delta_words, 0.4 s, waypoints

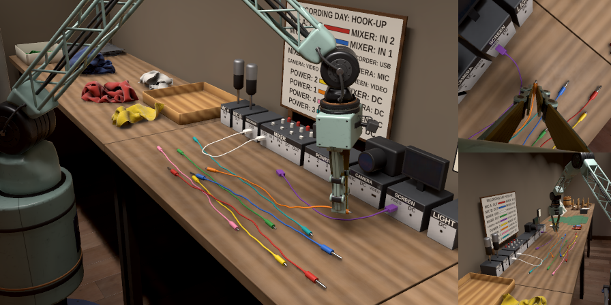R 280 604 1088, 9 99 -5, -44 -1 -90, 10. Base. Camera 686, 0 40 92, 100 -1 0

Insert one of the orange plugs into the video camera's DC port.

R right 19 down 2 away 63 tipaway 1 ccw 26 close 5
